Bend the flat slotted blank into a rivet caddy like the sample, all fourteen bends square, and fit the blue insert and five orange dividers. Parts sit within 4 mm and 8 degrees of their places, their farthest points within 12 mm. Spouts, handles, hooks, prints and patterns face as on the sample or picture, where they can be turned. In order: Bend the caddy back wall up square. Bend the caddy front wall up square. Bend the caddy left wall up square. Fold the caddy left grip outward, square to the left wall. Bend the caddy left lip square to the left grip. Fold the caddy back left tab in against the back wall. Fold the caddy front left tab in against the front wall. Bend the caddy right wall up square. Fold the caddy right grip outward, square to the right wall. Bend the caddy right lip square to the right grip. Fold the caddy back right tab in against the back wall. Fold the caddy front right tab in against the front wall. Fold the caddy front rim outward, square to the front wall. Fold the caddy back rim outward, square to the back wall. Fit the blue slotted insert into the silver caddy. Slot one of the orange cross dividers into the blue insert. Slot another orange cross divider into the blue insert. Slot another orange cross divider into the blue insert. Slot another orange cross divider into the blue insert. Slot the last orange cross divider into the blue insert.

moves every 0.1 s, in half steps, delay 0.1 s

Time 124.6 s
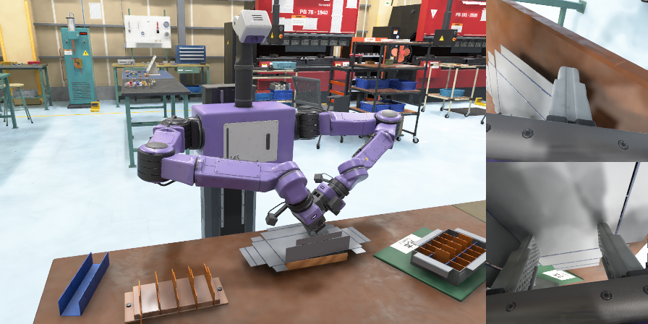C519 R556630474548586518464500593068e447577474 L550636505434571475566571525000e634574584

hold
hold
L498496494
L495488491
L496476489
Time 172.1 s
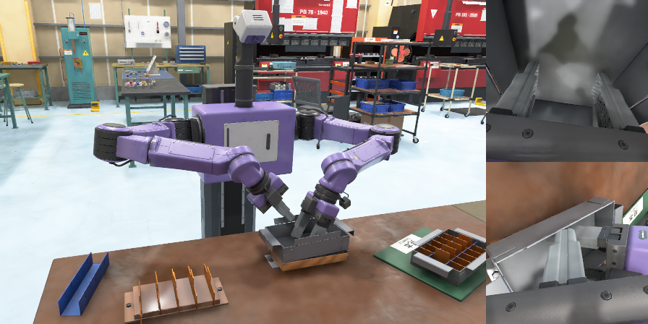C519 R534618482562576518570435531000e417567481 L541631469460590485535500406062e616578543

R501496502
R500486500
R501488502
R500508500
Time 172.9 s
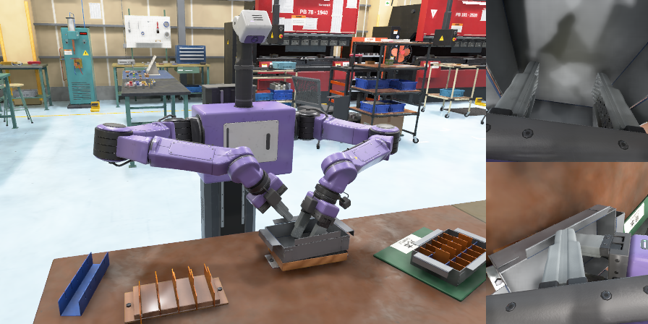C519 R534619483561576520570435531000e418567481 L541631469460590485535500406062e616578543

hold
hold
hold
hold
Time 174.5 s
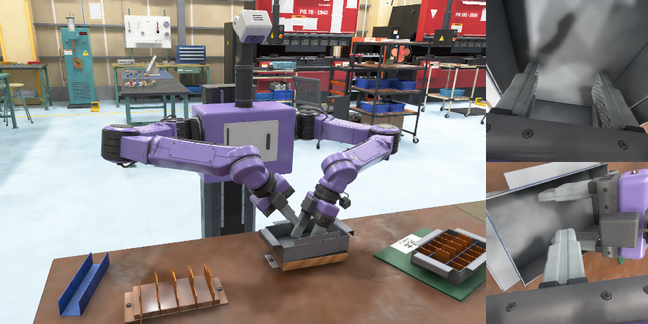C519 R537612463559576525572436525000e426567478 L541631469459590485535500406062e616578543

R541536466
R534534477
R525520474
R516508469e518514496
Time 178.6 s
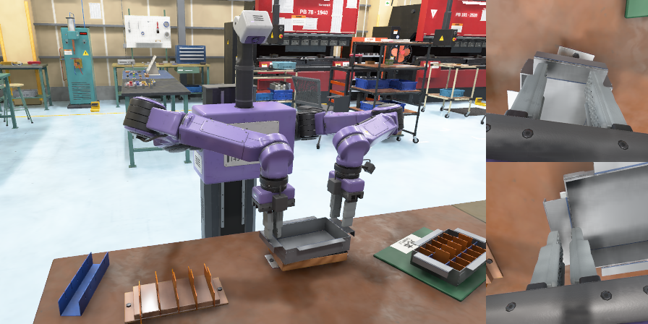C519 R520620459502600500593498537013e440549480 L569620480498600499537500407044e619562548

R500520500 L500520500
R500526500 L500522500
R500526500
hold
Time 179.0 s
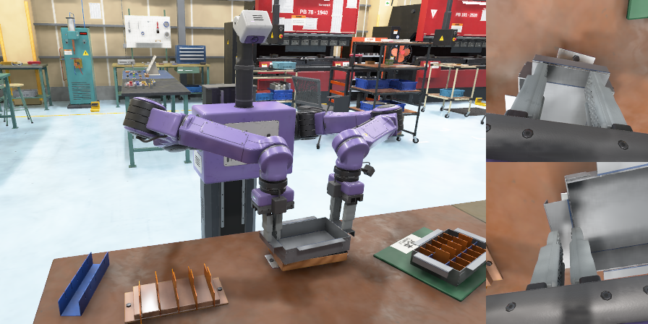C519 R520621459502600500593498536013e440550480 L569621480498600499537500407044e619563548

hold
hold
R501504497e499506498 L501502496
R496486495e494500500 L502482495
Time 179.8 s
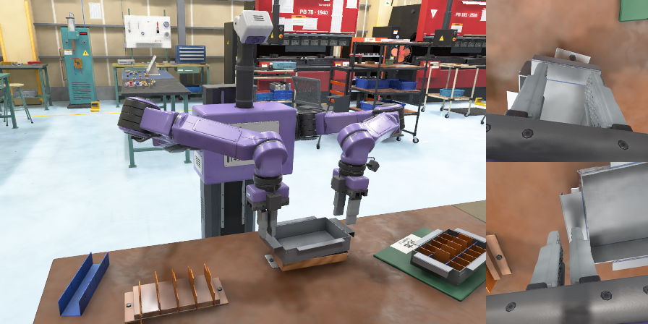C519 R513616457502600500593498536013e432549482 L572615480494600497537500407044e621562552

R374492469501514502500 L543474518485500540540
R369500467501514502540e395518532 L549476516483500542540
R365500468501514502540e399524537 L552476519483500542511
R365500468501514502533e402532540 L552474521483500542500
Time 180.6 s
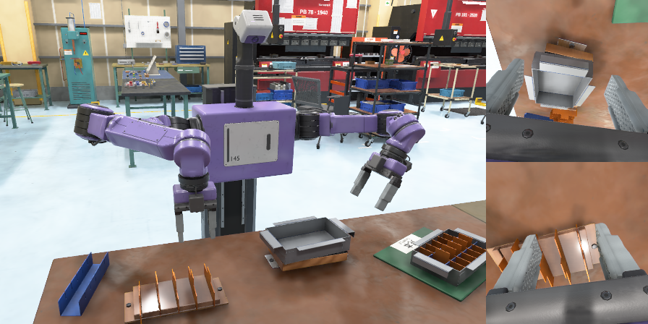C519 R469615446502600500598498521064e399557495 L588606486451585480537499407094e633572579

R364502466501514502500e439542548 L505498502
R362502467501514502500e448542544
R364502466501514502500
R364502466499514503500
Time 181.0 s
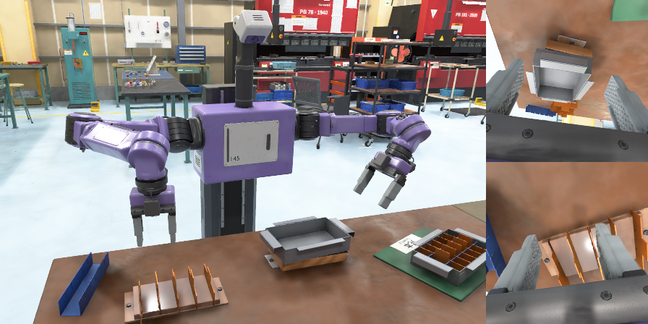C519 R449615441502600500599498514064e392563501 L589606487450584479537499407094e633572580

R364500466499514503500
R367504468501512502500
R371512468501512502500
R383524472501512504500
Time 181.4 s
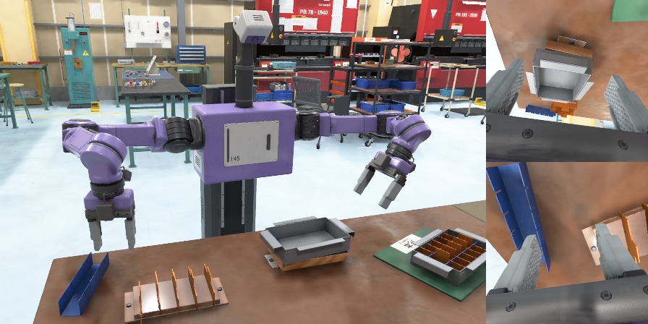C519 R426615436501600500600499507064e385569508 L589606487450584479537499407094e633572580

R413540478
R447552488
R474544492
R489526498
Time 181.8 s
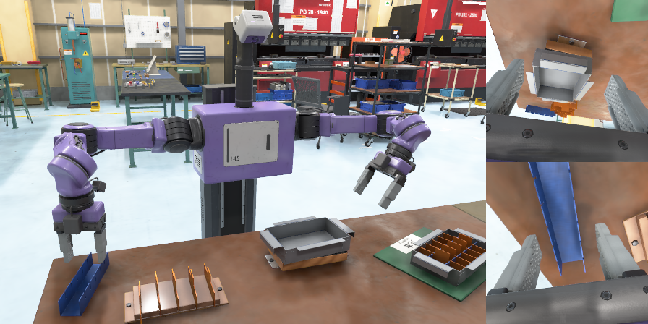C519 R413622432500600500600500502064e383572511 L589606487450584479537499407094e633572580

hold
hold
hold
hold
hold
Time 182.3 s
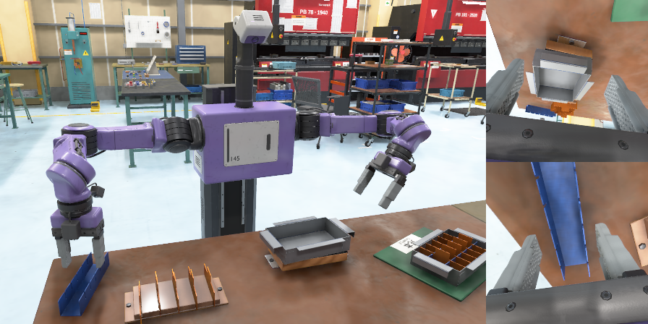C519 R412624432500600500600500502064e383573511 L589606487450584479537499407094e633572580

hold
R501496502
R499496504
hold
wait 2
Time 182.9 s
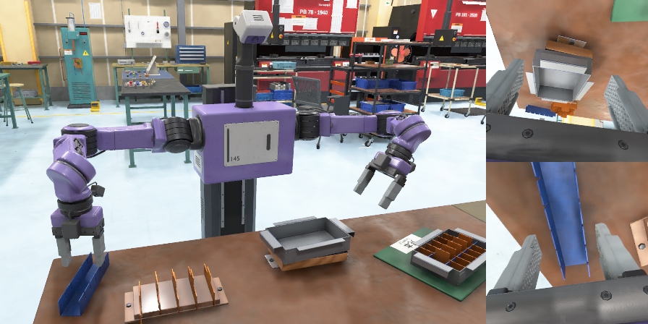C519 R412623433500600500600500502064e383573511 L589606487450584479537499407094e633572580

hold
R500528500
R500558500499502498500
R500574500
R500566500
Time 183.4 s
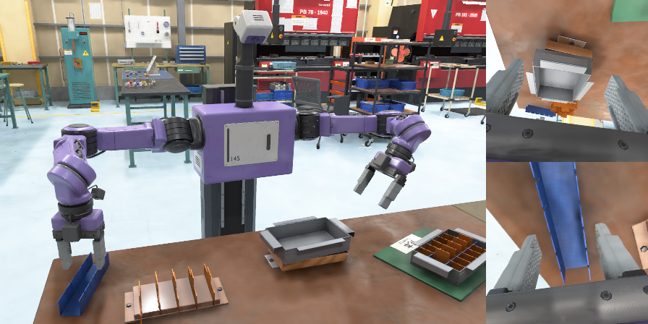C519 R412627433500600500600500502064e383574511 L589606487450584479537499407094e633572580

R500540500
R501520502
hold
R501502502500500500460
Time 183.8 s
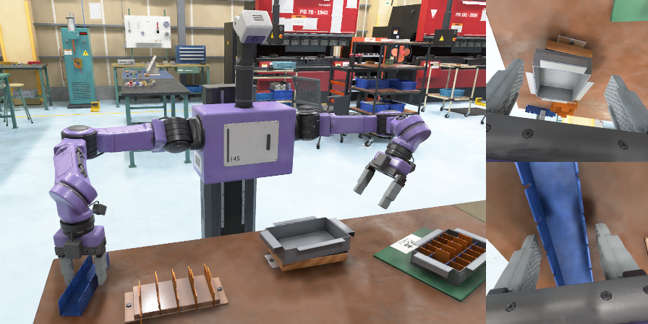C519 R412636433500600500600500501064e383575511 L589606487450584479537499407094e633572580

R500500500500500500460
R500500500500500500460
R500500500500500500490
R500500500500500500490
R500500500500500500490
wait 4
R500470500
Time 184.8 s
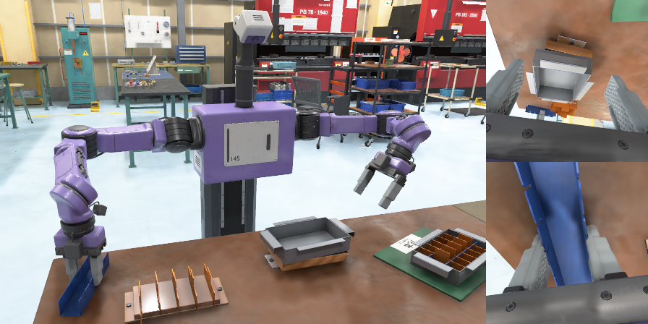C519 R412636433500600500600500501043e383575512 L589606487450584479537499407094e633572580

R500438500
R502398499
R505380502500498500500
R517386505500496500500
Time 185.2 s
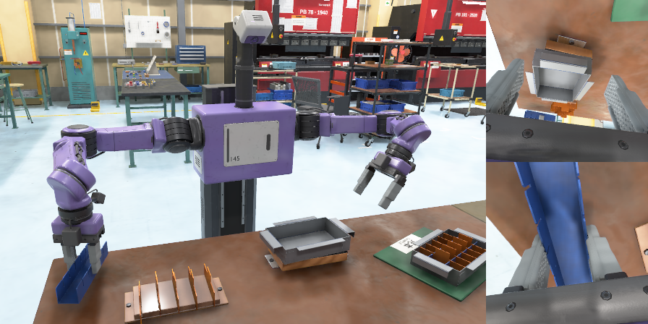C519 R412625433501600500600499501043e383574512 L589606487450584479537499407094e633572580

R533406509500492500500
R557440516501478502500
R578468521501466502500
R597488526503456501500
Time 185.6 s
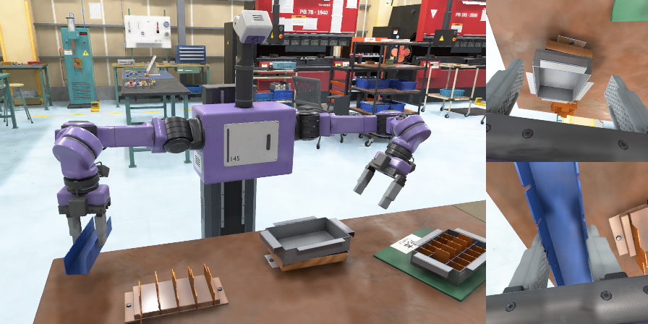C519 R418611434500600500600500509043e384570510 L589606487450584479537499407094e633572580

R609496531503452501500e517482477
R617498534503450501500
R619500535501450502500
R621500535500450500500
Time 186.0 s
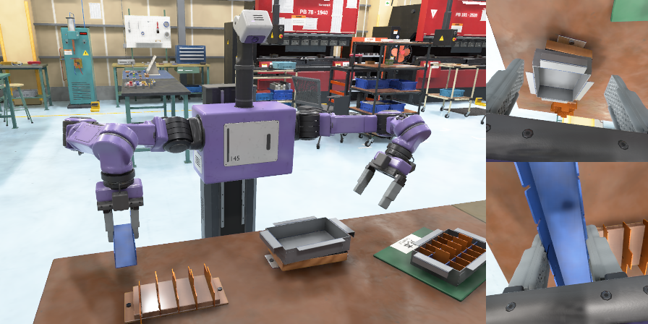C519 R439610440498600500592501539043e388566505 L589606487450584479537499407094e633572580

R619500533502450499500
R619498533502450499500
R619498533503450501500
R620498533501450502500
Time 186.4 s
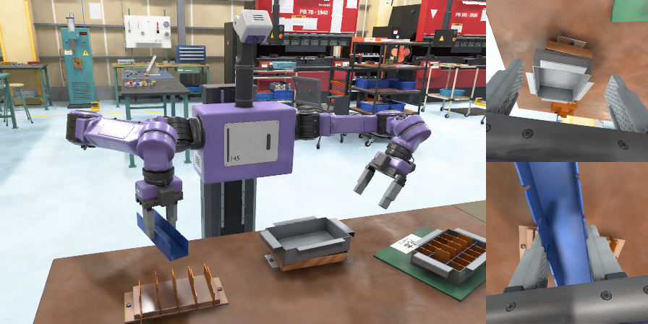C519 R459610446498600501576501564043e395559498 L589606487450584479537499407094e633572580

R621498535501450502500e566470453
R620498533500450500500
R620500533502450499500
R620500533502450499500
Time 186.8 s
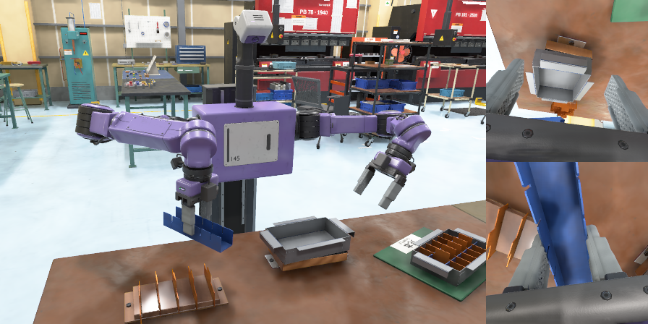C519 R479610451496600501554502584043e407554490 L589606487450584479537499407094e633572580

R620498533500450500500e587478460
R620498533500450500500e592488460
R620498533500450500500e595494463
R620498531503450501500e599496468
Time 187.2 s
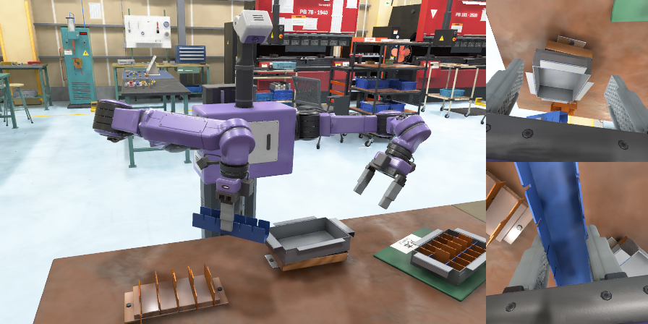C519 R499610457495600500528501596043e422551484 L589606487450584479537499407094e633572580

R620498533501452502500e606496474
R620498533500452500500
R620498533500450500500
R620498531500450500500
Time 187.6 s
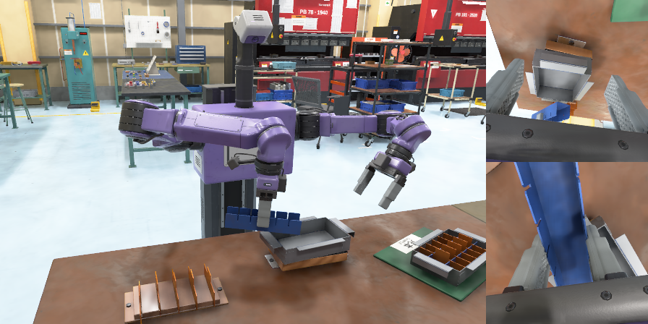C519 R519610463494600499499501600043e441550480 L589606487450584479537499407094e633572580

R615498529500450500500e607514497
R601498525500452500500e594520500
R582502521502454499500
R566512517500468500500
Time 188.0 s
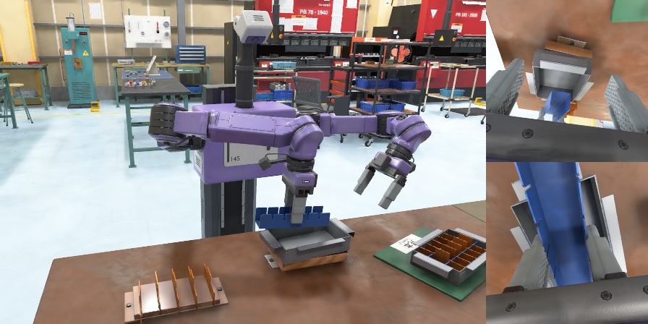C519 R536610467493600498474500597043e454552480 L589606487450584479537499407094e633572580

R556522514
R537520508
R520512503
hold
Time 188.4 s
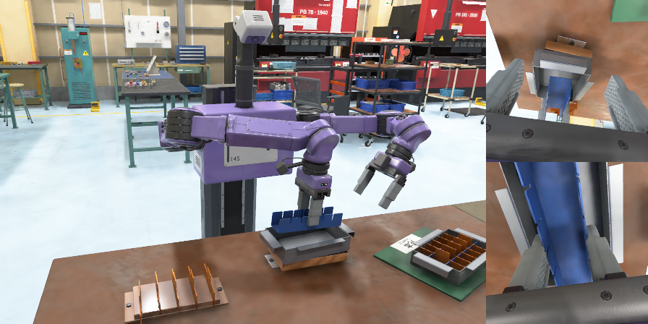C519 R545614469493600498464500593043e465555481 L589606487450584479537499407094e633572580

hold
R498498501
hold
R500502500
R500508500
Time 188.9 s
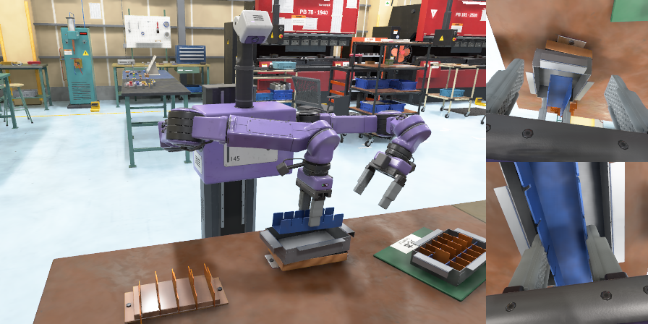C519 R545614469494600498464500593043e465555481 L589606487450584479537499407094e633572580

R498516501
R498520501
R500518500
R503514503
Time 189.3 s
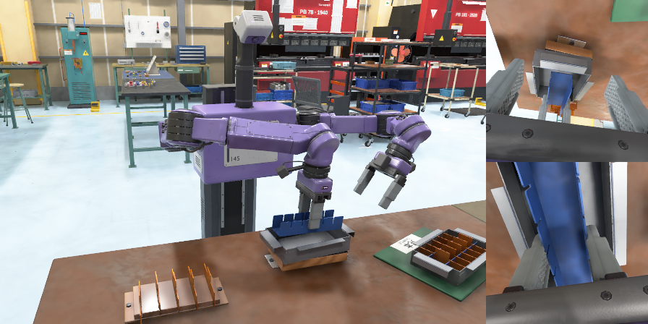C519 R544616469494600498464500593043e465556480 L589606487450584479537499407094e633572580

R505514502502500495500
R503516501504500488500e478526487
R500524500505500485500
R496534499
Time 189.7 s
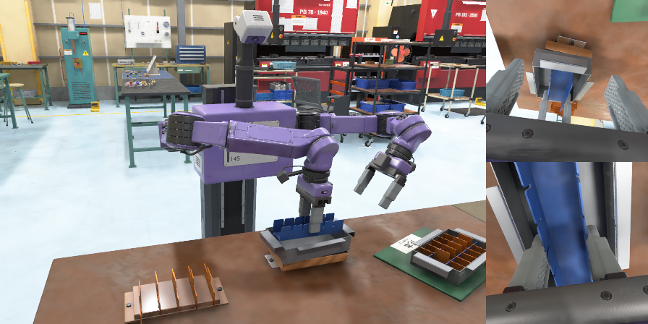C519 R545619469497600499464500593043e462560479 L589606487450584479537499407094e633572580

R496542499
R498542501
R500534500
R500524500
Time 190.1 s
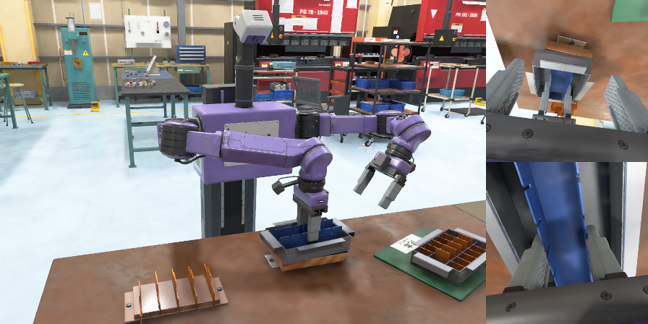C519 R545626469500600500464500593043e461563477 L589606487450584479537499407094e633572580

R498514501
hold
hold
R500502500
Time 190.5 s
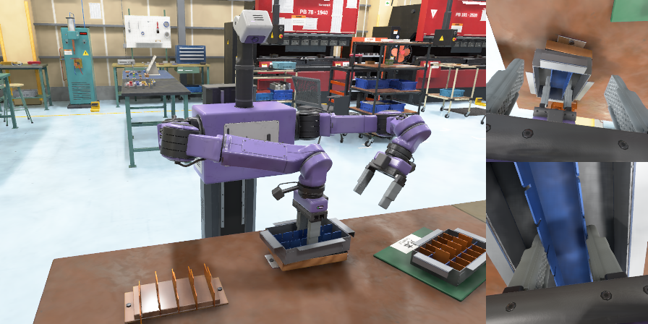C519 R545628469500600500464500593043e461564477 L589606487450584479537499407094e633572580

hold
hold
R500502500499500498516
hold
hold
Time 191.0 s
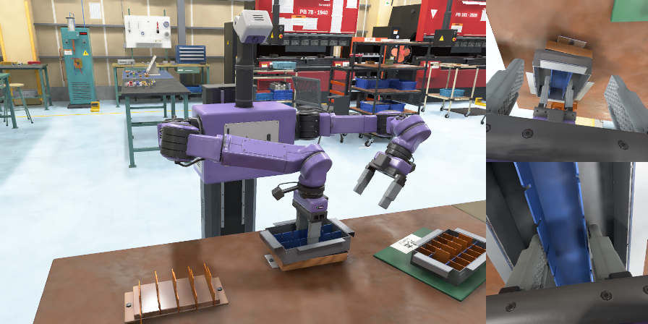C519 R545628469501600500464500593059e461564477 L589606487450584479537499407094e633572580

hold
R500484500
R500458500e499484503
R499434498e498472505
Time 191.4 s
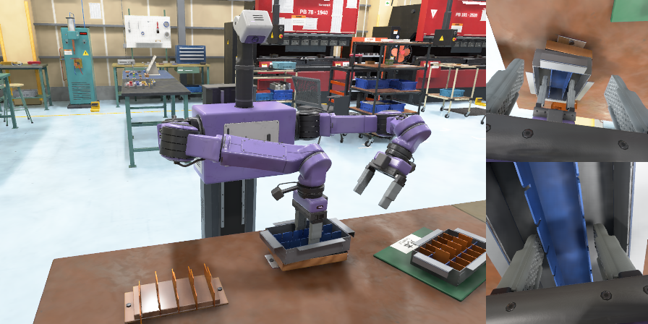C519 R545626469501600500464500593059e461563477 L589606487450584479537499407094e633572580

R497420499e496464508
R492428495500506500500e495462508
R483448489501516502500e488470507
R472474481501530502500
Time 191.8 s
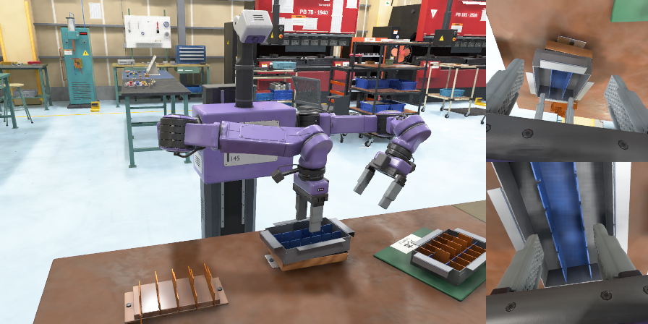C519 R544614469501600500467500594059e460557479 L589606487450584479537499407094e633572580

R463492473502540499500
R457500469500544500465
R454502468500546500500
R452502468500548500500e463490498
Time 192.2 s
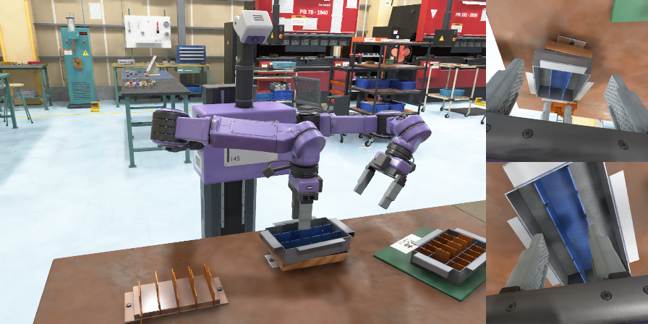C519 R537613464501600500490500600024e454554479 L589606487450584479537499407094e633572580

R454502466500548500500e461494499
R454502466500548500500e461494499
R452502467501548502500e465492502
R452502467501548502500
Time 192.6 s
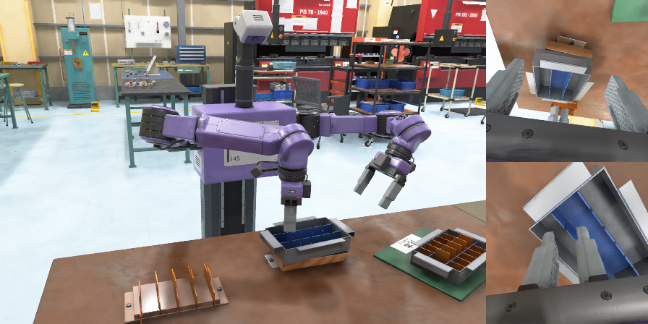C519 R529614458501600500519500598024e447553479 L589606487450584479537499407094e633572580

R452504468500548500500
R454502468500548500500
R454504468500548500500
R454502468500546500500e469496503
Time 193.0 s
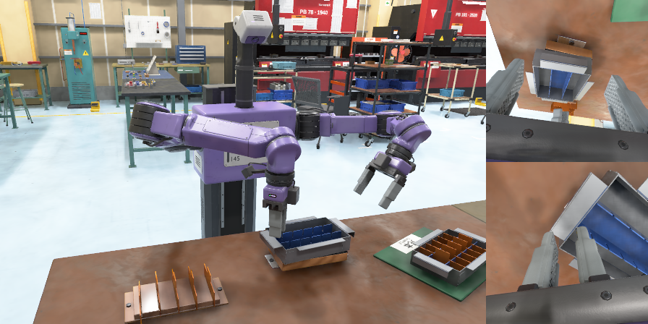C519 R522614453501600500542500591024e443552479 L589606487450584479537499407094e633572580

R454502466500546500500
R452502467500546500500
R452504467500548500500
R452502467500548500500
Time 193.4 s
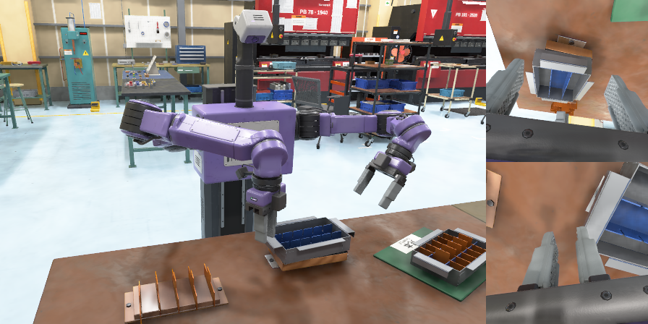C519 R514615447501600500565500576024e437551480 L589606487450584479537499407094e633572580

R454502466500548500500
R454502466501548502500e476500504
R454502466501548502500
R454504468501548502500
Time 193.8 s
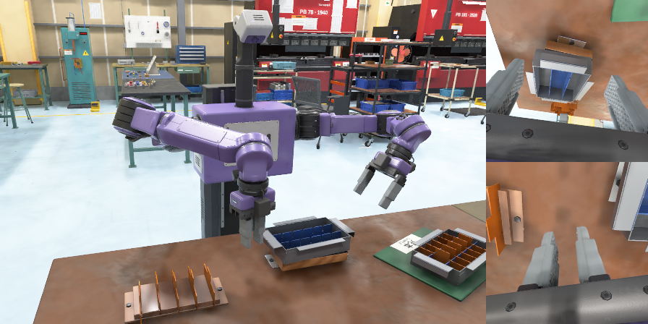C519 R505615441500600500586500551024e432550481 L589606487450584479537499407094e633572580

R452504468500548500500
R461502474500538500500
R475500484500524500500
hold
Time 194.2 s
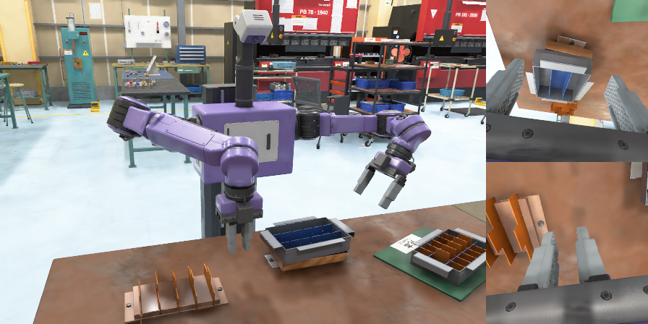C519 R498616436500600500595500530024e429549482 L589606487450584479537499407094e633572580

hold
hold
R474504488
R449508476e467516503
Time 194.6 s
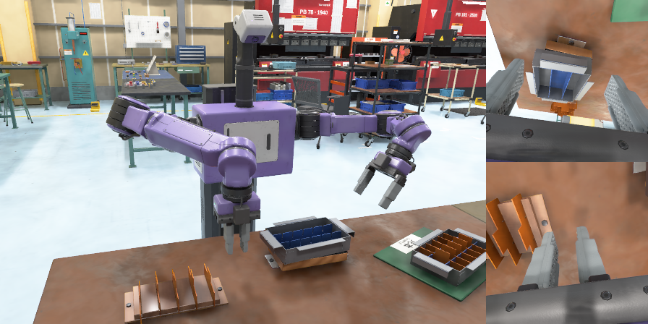C519 R498616436500600500596500529024e429549482 L589606487450584479537499407094e633572580

R426514465
R423524464
R438542471
R462562482
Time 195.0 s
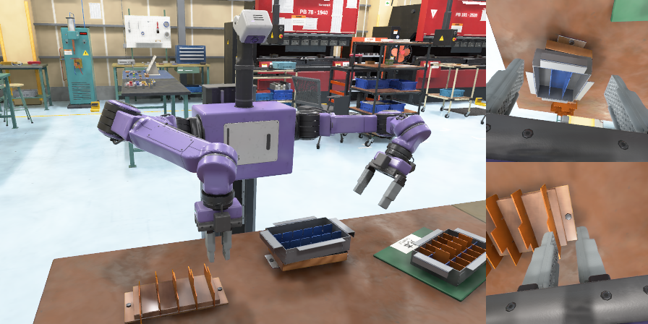C519 R487619431500600500596500529024e423552483 L589606487450584479537499407094e633572580

R482566492e491532493
R492560496
R497538499
hold
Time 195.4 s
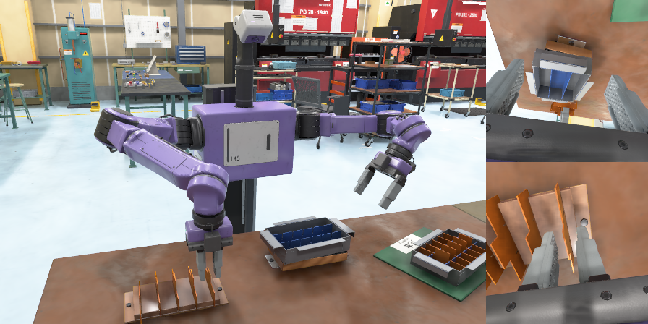C519 R483630429500600500596500529024e421557482 L589606487450584479537499407094e633572580

hold
R501500502498500501476
hold
hold
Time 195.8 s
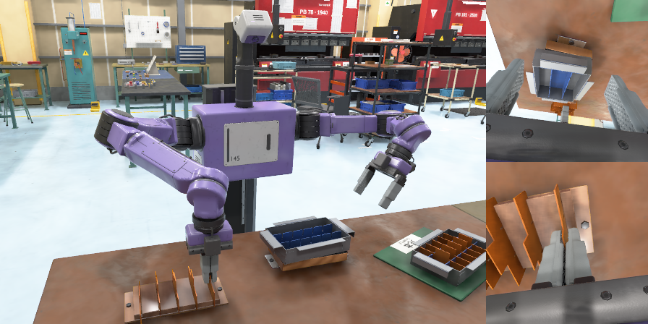C519 R483630429500600500596500529001e421557482 L589606487450584479537499407094e633572580

hold
R500500500
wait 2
R500472500
R500442500
R502406499
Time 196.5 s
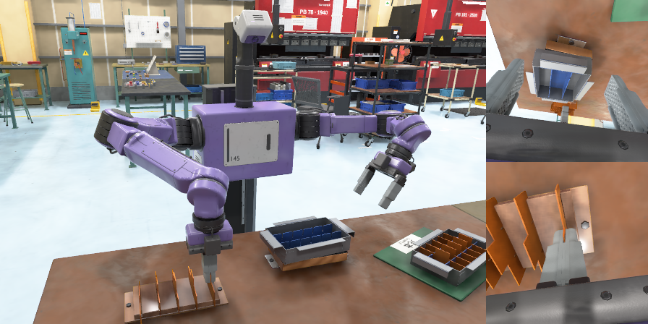C519 R483628429500600500596500529001e420556483 L589606487450584479537499407094e633572580

R506390504e503460514
R523400515e512462510
R544426529502498499500e521468505
R571458542e536472500
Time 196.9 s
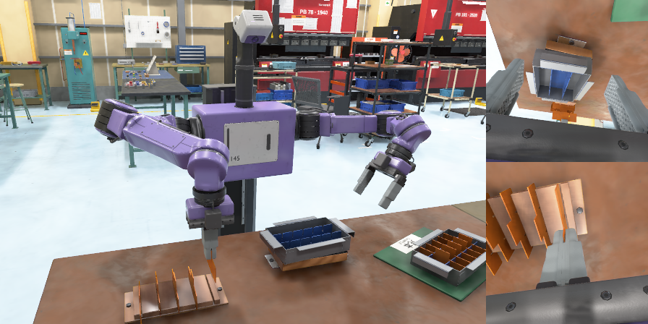C519 R485612430500600499596500529001e422549485 L589606487450584479537499407094e633572580

R593480556500496500500e549476495 L500500500
R606494564500496500500e559478493
R614498569500496500500e567480492
R617500570500496500500e574480494
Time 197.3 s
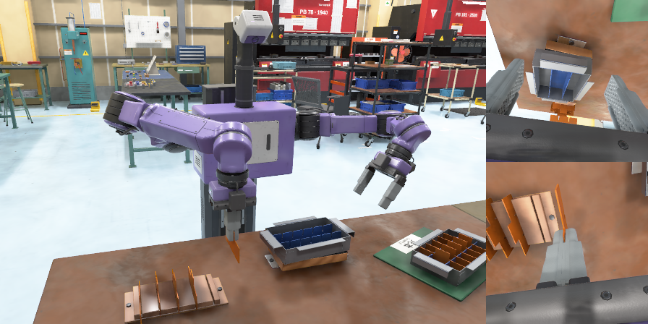C519 R500608439500600500595500531001e431545484 L589606487450584479537499407094e633572580

R618500572500496500500e580482497
R618500572500496500500e585486499
R618500572499496498500
R618500572499496498500
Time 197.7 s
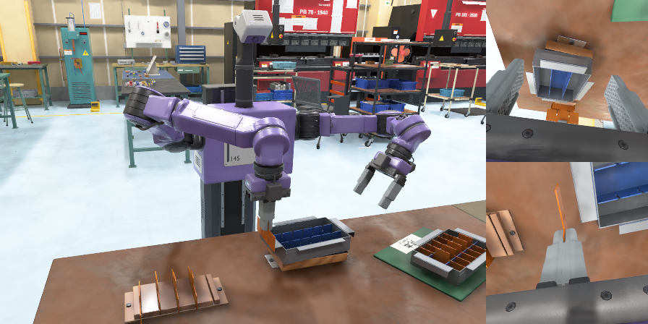C519 R518608450499600499595501532001e442543483 L589606487450584479537499407094e633572580

R616500573499496498500e594492513
R618500572499496498500e597498516
R615500571e599504519
R609500565500496500500e596510523
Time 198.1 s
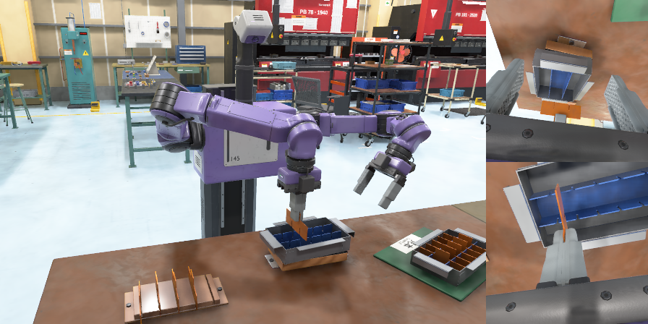C519 R538608462500600499594501534001e458541485 L589606487450584479537499407094e633572580

R597504561502496499500e588510525
R579514548e572514523
R560524538499498498500e555516516
R535522521
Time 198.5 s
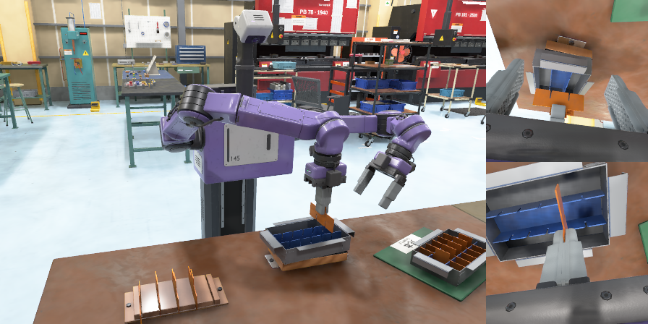C519 R556609473500600500593501536001e476544490 L589606487450584479537499407094e633572580

hold
hold
hold
R500500500
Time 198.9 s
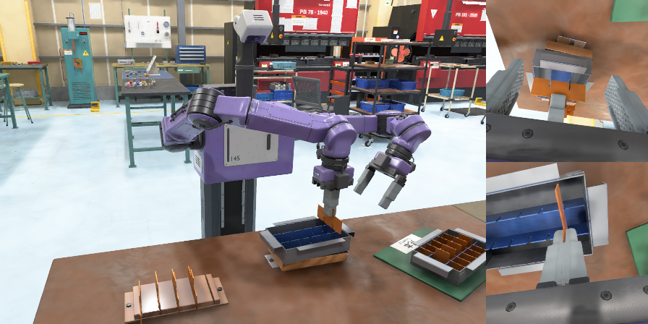C519 R559611475500600499593500537001e478545490 L589606487450584479537499407094e633572580

hold
R500504500
R497508499502500499500
R496514499
R496518499
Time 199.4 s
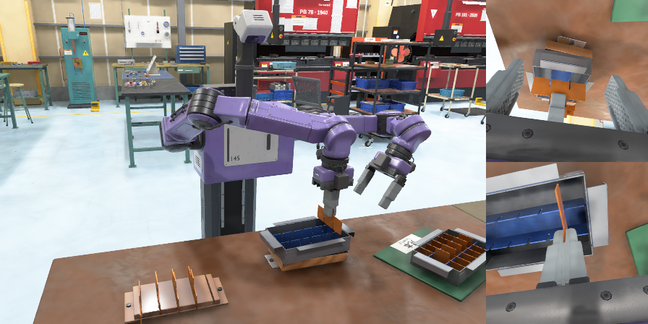C519 R560612475500600499593500537001e478545490 L589606487450584479537499407094e633572580

R498522501
R498526501
R501528502
R500528500
